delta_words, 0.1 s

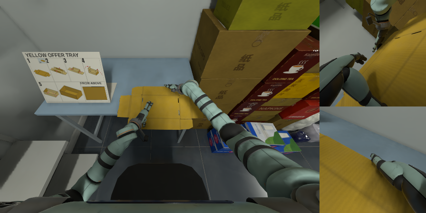R 62 560 495, -46 89 -4, -9 0 100, 0, tips 54 80 67, 19 68 88, 4 70 93. L -68 551 324, 20 84 51, -31 54 -78, 81, tips 12 31 89, 18 -110 90, 3 -111 91. Base. Head 0 49. Camera 1371, 0 82 57, 100 0 0

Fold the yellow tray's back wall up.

R right 0 tipaway 0i500500500m501500500 L right 0t501499500i500500500 B500500500
